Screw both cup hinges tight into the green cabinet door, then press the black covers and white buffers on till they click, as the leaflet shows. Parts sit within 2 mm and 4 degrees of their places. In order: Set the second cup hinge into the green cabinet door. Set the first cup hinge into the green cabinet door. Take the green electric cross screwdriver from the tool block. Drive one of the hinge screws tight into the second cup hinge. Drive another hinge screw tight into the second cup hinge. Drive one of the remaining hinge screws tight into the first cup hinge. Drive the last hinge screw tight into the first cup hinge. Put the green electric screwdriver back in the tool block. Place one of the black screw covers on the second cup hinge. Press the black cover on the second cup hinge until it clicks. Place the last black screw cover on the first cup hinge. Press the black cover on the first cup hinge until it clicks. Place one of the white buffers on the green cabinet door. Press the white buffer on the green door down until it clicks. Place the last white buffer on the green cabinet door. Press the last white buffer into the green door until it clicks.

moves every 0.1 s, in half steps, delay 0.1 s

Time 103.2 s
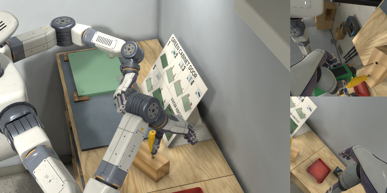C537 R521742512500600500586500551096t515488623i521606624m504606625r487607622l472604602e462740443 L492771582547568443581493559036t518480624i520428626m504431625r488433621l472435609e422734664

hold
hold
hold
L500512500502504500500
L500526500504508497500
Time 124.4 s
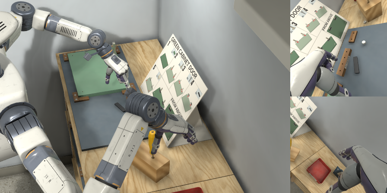C537 R521741512500600500586500551096t515488623i521606624m504606625r487607622l472604602e462740443 L473804666500600500415500553065t515508624i515399625m506456574r490460566l479460559e374732693

L509540442500552500500
L506534465500538500500
L503530481498526500500
L501518492500514498500
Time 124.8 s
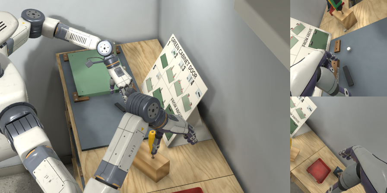C537 R521742512500600500586500551096t515488623i521606624m504606625r487607622l472604602e462740443 L474812655500600500438500578065t515508624i515399625m506456574r490460566l479460559e385740689

hold
hold
L500500502500500500500
hold
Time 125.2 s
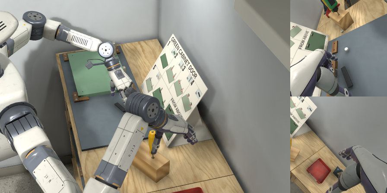C537 R521742512500600500586500551096t515488623i521606624m504606625r487607622l472604602e462741443 L474813655501600500440500580065t515508624i515399625m506456574r490460566l479460559e385741689

hold
hold
L500520500498500500500t500493500i500507500
L500538502498500498500
L500548502t500494500i500506500
